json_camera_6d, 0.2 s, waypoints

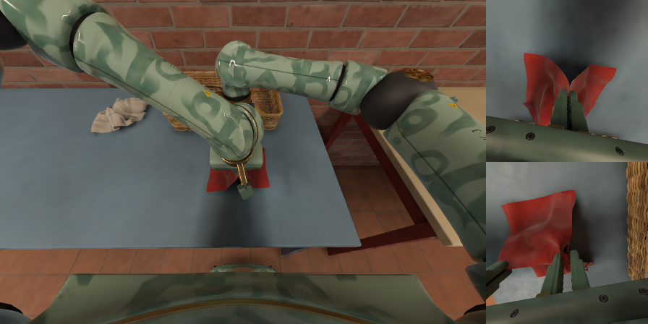R -16 -77 504, 0 57 82, -2 -82 57, 12. L -14 21 452, 0 33 94, -100 1 -1, 3. Base. Head 0 56. Camera 496, 0 -56 -83
{"right": {"position": [-0.016, -0.077, 0.504], "rotation": [-1.000, 0.013, -0.009, -0.016, -0.824, 0.566], "gripper": 0.012}, "left": {"position": [-0.014, 0.021, 0.452], "rotation": [0.010, 0.943, -0.334, -1.000, 0.009, -0.006], "gripper": 0.003}, "base": [0.000, 0.000, 0.000], "head": [0.001, 0.977]}

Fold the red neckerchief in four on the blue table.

{"right": {"position": [-0.016, -0.097, 0.481], "rotation": [-1.000, 0.013, -0.008, -0.015, -0.823, 0.567], "gripper": 0.006}, "left": {"position": [-0.014, 0.002, 0.429], "rotation": [0.010, 0.943, -0.333, -1.000, 0.008, -0.007], "gripper": 0.001}, "base": [0.000, 0.000, 0.000], "head": [0.002, 0.977]}
